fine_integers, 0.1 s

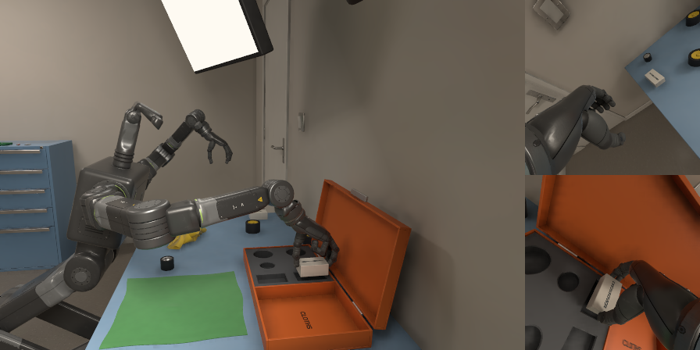R 683 -404 859, 0 0 -100, 100 4 0, 71, tips 15 3 125, 23 89 125, 6 89 125, -10 42 56, -22 42 51. L 430 374 1014, 0 0 -100, -100 0 0, 57, tips 15 -11 124, 21 -82 126, 4 -83 125, -12 -84 122, -27 -85 109. Base. Camera 448 -1267 1267, 11 98 -19, 99 -11 0
68324,-40361,85875,21785,22579,-35,7106,1514,292,12488,2347,8901,12530,633,8895,12515,-1005,4200,5599,-2202,4217,5094,42967,37392,101418,22203,-22190,-21,5679,1513,-1092,12433,2099,-8249,12561,411,-8292,12510,-1239,-8362,12160,-2703,-8518,10915,0,0,0

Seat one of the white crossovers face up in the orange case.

68285,-40274,85907,21779,22585,-34,5642,1585,1987,12487,2277,8061,12539,625,7949,12412,-1017,4220,5587,-2151,4175,5119,42979,37383,101415,22199,-22190,-12,5714,1535,-1106,12435,2099,-8269,12562,407,-8364,12532,-1242,-8312,12159,-2705,-8523,10913,0,17,3
